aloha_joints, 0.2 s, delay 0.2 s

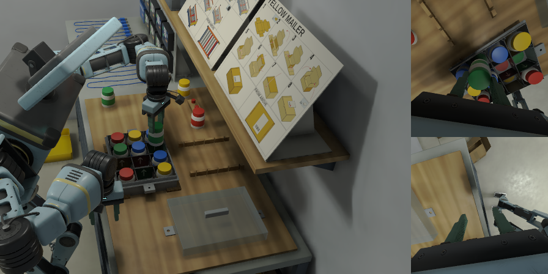R joints 146 64 -105 138 -75 88 -38, 347 -256 130, 0 1 -100, -94 -33 0, 57. L joints 127 40 -81 113 102 -101 -131, 447 159 167, 0 0 -100, -44 -90 0, 47. Torso joints 386. Base. Camera 600 -1199 1208, 1 78 -62, 100 4 8
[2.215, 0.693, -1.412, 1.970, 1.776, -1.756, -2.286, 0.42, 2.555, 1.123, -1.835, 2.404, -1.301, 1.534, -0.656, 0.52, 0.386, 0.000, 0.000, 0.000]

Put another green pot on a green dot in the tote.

[2.201, 0.690, -1.418, 1.977, 1.760, -1.744, -2.279, 0.33, 2.554, 1.123, -1.835, 2.404, -1.301, 1.534, -0.656, 0.52, 0.386, 0.000, 0.000, 0.000]
